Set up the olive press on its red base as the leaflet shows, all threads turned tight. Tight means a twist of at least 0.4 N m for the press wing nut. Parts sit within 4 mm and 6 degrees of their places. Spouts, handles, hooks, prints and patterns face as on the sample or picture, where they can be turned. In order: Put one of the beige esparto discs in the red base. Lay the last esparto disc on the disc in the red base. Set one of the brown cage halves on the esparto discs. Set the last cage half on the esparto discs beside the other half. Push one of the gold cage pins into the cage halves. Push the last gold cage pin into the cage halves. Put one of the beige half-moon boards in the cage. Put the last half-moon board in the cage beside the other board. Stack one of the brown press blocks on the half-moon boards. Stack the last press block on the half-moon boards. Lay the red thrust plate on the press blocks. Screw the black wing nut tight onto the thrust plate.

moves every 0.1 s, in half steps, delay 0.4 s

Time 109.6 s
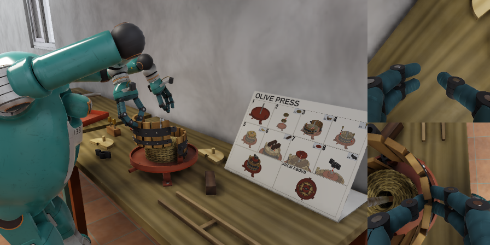C517 R456582516531590470423506437001t500490645i512508646m488509646e463510465 L479592601539591511477522405021t500519645i512482646m488481646e399554639

R498536499503502505500
R498548499503502505500
R500550500
R500548500
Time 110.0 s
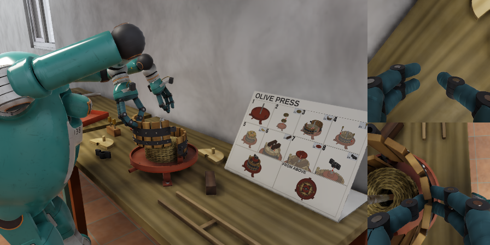C517 R456582516531590471423506437001t500490645i512508646m488509646e463510466 L479592601539591511477521405021t500519645i512482646m488481646e399554639

R500546500500500500500
R500536500
R501524502
R509510506
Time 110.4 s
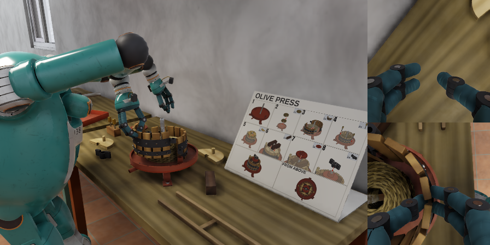C517 R456593516528592471422504438001t500490645i512508646m488509646e465516466 L479592601539591511477521405021t500519645i512482646m488481646e399554639

R515502512
R517500515
R517500515
R513500512i500475487m500474486
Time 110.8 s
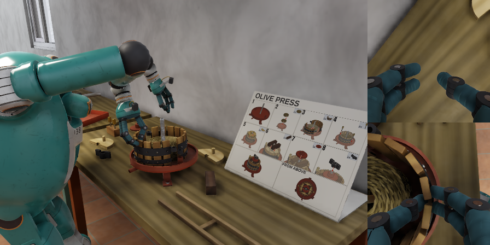C517 R456600516528592471422504438001t500490645i512508646m488509646e466522468 L479592601539591511477522405021t500519645i512482646m488481646e399554639

R511500507
R507500504
hold
hold
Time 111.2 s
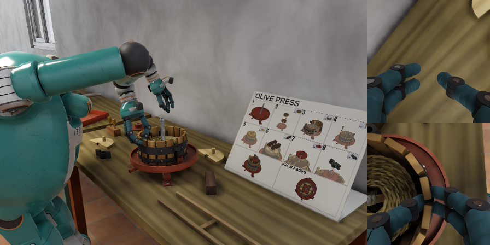C517 R460600519528592471422504438001t500490645i512508646m488509646e466522469 L479592601539591511477522405021t500519645i512482646m488481646e399554639

hold
Rt500516492i500487494m500486494
Rt500501500i500499500m500499500
Rt500499500i500501500m500501500
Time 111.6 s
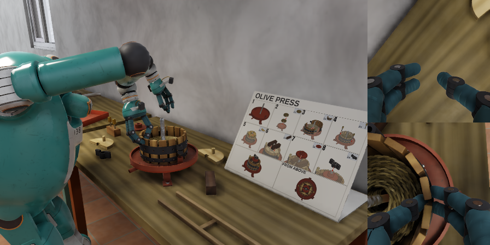C517 R461600520528592471422504438001t500490645i512508646m488509646e466523469 L479592601539591511477521405021t500519645i512482646m488481646e399554639

Rt500498500i500503500m500503500
Rt500497499i500504499m500504499
Rt500493500i500509500m500508500
Rt500492500
Rt500495500
hold
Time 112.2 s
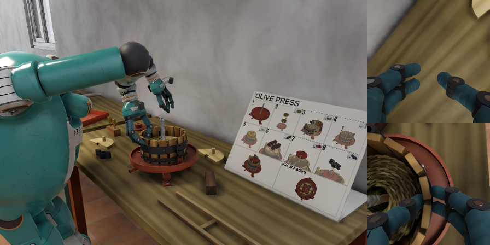C517 R461600520528592471422504438006t500487645i512510647m488510646e466522469 L479592601539591511477521405021t500519645i512482646m488481646e399554639

hold
R497490503
R492472508
R488454513
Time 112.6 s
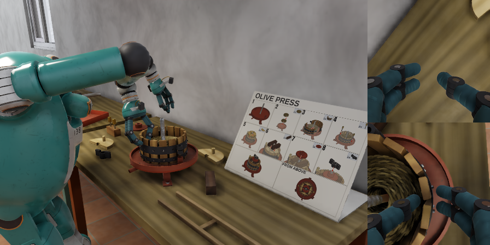C517 R461600520528592471422504438021t500480645i512518647m488518646e466523469 L479592601539591511477521405021t500519645i512482646m488481646e399554639

R485442517
R488430513
R494418507
R499412502e484446490
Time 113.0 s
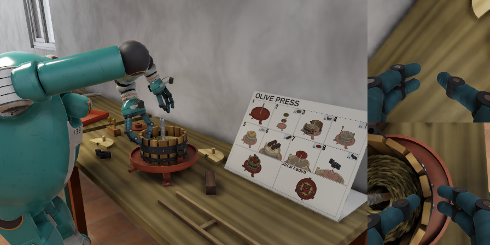C517 R460597521528592471422504438022t500480645i512519647m488518646e465521470 L479592601539591511477521405021t500519645i512482646m488481646e399554639

R501414498e477432492
R500426500e475432493
R500446500e483458495
R502462501e488478497
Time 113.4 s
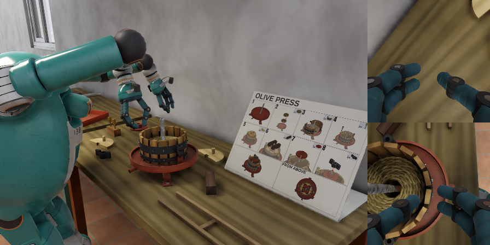C517 R458582524528592471422504438022t500480645i512519647m488518646e463513470 L479592601539591511477522405021t500519645i512482646m488481646e399554639

hold
R500498500
hold
hold
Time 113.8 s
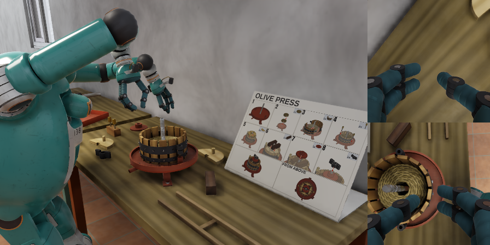C517 R457566524528592471422504438022t500480645i512519647m488518646e459500469 L479592601539591511477521405021t500519645i512482646m488481646e399554639

B500499502
B501495509
B503489518
B505482527
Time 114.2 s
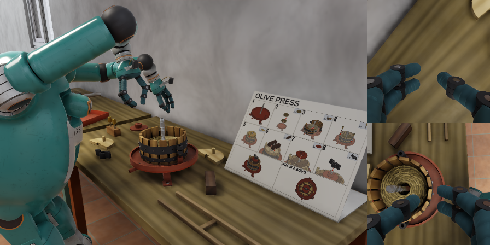C517 R458564523528592471422504438022t500480645i512519647m488518646e458499468 L479592601539591511477521405021t500519645i512482646m488481646e399554639

B507477535
B508473543
B509470549
B510467552
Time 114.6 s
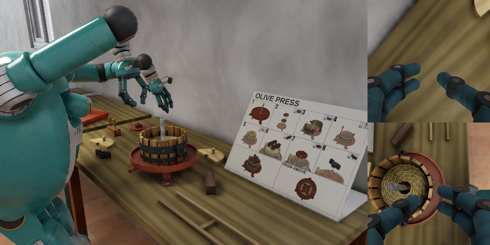C517 R458564524529592472424504436022t500480645i512519647m488518646e460499469 L477592602539591512480521404021t500519645i512482646m488481646e396554638

B511465555
B511465556
B511466556
B510467553
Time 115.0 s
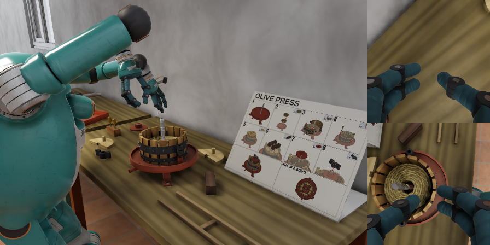C517 R461564524532592476432504427022t500480645i512519647m488518646e469499470 L470592604537591517492521403021t500519645i512482646m488481646e385554629

B509469549
B508473543
B507478536
B505483529
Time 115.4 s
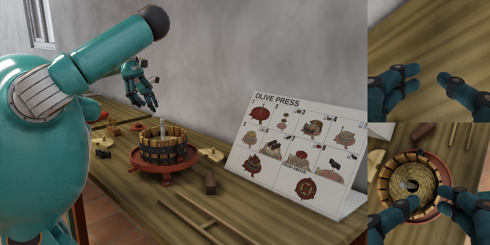C517 R464564525535592481445504417022t500480645i512519647m488518646e482499473 L461592605534591523508522403021t500519645i512482646m488481646e372554617

B503488520
B502494510
hold
hold
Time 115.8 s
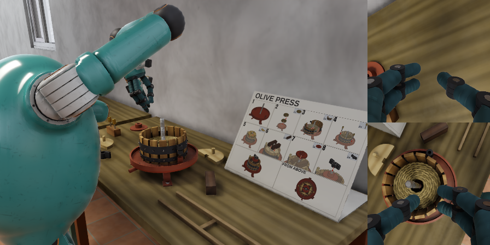C517 R467564526538592486457504410022t500480645i512519647m488518646e491499477 L452592605530591527521522405021t500519645i512482646m488481646e363554605

hold
hold
hold
hold
